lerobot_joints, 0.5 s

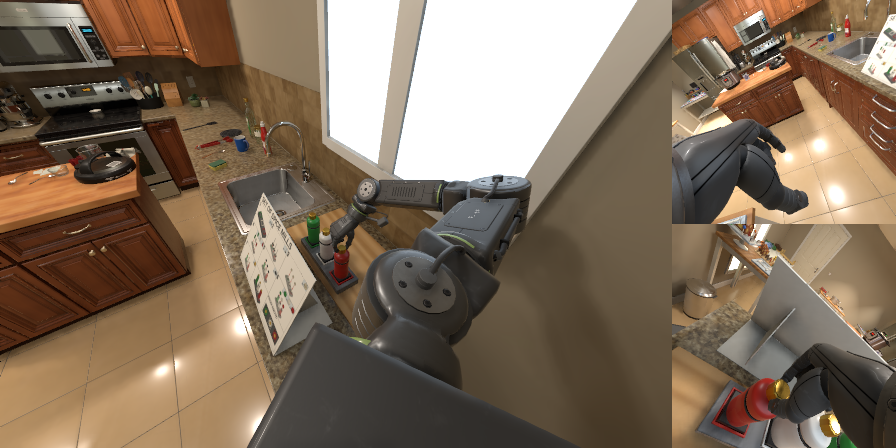R joints 97 116 -118 99 123 -58 -82, 271 -516 1095, 0 0 -100, 66 75 0, 10, tips 12 24 105, 12 55 106, 5 38 53, -9 36 47, -18 35 43. L joints -21 80 31 117 97 -65 6, 426 346 1253, -9 -24 -97, -94 34 0, 37, tips 12 -5 104, 13 -73 106, 5 -37 62, -9 -34 55, -18 -33 50. Torso joints 945. Base. Head -65 42. Camera 87 -77 1622, 32 -68 -67, -91 -42 0
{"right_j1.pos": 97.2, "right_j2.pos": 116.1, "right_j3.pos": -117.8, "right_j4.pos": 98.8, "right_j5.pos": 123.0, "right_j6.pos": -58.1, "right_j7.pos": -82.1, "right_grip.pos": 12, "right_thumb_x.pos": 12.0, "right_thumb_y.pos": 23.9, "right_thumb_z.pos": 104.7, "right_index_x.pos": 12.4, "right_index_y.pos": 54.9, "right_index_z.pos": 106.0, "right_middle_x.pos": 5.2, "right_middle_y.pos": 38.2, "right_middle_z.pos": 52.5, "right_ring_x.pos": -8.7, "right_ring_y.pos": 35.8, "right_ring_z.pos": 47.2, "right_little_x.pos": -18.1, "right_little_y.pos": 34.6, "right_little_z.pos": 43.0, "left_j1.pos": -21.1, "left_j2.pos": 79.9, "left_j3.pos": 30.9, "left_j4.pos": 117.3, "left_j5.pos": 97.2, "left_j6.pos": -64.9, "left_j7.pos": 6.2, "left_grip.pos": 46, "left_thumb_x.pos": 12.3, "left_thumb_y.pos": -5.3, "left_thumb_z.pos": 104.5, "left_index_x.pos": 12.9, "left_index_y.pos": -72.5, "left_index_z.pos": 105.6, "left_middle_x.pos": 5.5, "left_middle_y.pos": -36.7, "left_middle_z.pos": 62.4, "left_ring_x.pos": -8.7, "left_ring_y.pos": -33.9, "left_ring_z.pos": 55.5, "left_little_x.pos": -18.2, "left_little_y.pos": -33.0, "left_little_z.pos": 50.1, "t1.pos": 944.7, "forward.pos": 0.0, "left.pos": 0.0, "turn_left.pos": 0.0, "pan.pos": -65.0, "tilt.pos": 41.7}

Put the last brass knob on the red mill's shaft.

{"right_j1.pos": 76.9, "right_j2.pos": 123.0, "right_j3.pos": -110.8, "right_j4.pos": 118.6, "right_j5.pos": 81.0, "right_j6.pos": -21.7, "right_j7.pos": -0.7, "right_grip.pos": 0, "right_thumb_x.pos": 14.7, "right_thumb_y.pos": 41.0, "right_thumb_z.pos": 99.6, "right_index_x.pos": 15.3, "right_index_y.pos": 36.9, "right_index_z.pos": 100.2, "right_middle_x.pos": 5.2, "right_middle_y.pos": 38.2, "right_middle_z.pos": 52.5, "right_ring_x.pos": -8.4, "right_ring_y.pos": 35.5, "right_ring_z.pos": 47.4, "right_little_x.pos": -18.1, "right_little_y.pos": 35.5, "right_little_z.pos": 43.0, "left_j1.pos": -21.1, "left_j2.pos": 80.0, "left_j3.pos": 30.9, "left_j4.pos": 117.4, "left_j5.pos": 97.2, "left_j6.pos": -64.9, "left_j7.pos": 6.4, "left_grip.pos": 46, "left_thumb_x.pos": 12.2, "left_thumb_y.pos": -4.6, "left_thumb_z.pos": 104.5, "left_index_x.pos": 12.9, "left_index_y.pos": -73.2, "left_index_z.pos": 105.6, "left_middle_x.pos": 4.7, "left_middle_y.pos": -36.2, "left_middle_z.pos": 62.2, "left_ring_x.pos": -8.7, "left_ring_y.pos": -34.0, "left_ring_z.pos": 55.6, "left_little_x.pos": -18.0, "left_little_y.pos": -33.1, "left_little_z.pos": 50.1, "t1.pos": 944.1, "forward.pos": 0.1, "left.pos": -0.1, "turn_left.pos": 0.0, "pan.pos": -65.0, "tilt.pos": 41.7}
